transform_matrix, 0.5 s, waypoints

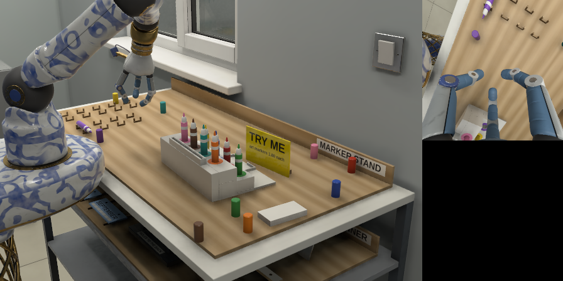R 403 154 151, -7 26 -96, 99 -4 -9, 38, tips 0 -27 146, 23 13 146, -24 14 147. Base. Camera -270 -1221 612, 53 77 -37, 82 -57 -2
matrix: 0.066 0.995 -0.075 0.403 0.964 -0.045 0.261 0.154 0.257 -0.089 -0.962 0.151; gripper: 0.038; thumb: 0.000 -0.027 0.146; index: 0.023 0.013 0.146; middle: -0.024 0.014 0.147
base: 0.000 0.000 0.000

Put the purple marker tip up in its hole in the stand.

matrix: -0.386 0.923 0.018 0.323 0.728 0.292 0.621 0.316 0.567 0.252 -0.784 0.103
